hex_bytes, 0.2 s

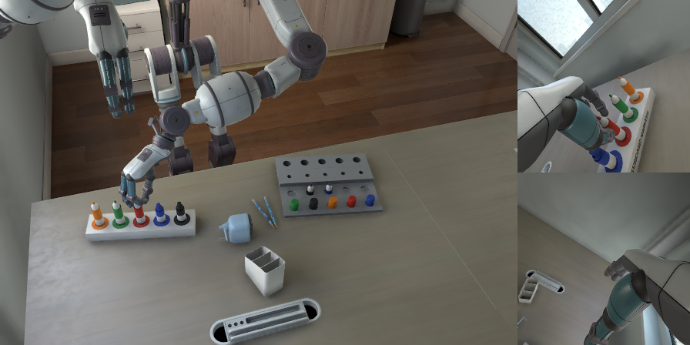R -265 565 811, 0 100 0, 25 0 -97, 119, tips 21 -14 152, 30 130 154, 6 130 155. L -331 1062 959, -5 96 -26, 64 24 73, 14, tips 27 -39 154, 31 -89 155, 6 -58 146. Camera 1932, 1 70 71, 100 -1 0

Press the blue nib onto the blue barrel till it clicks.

8008008008008008000008008008008008008008008008007EA7D0733800800800E178008008007ED802801800800800
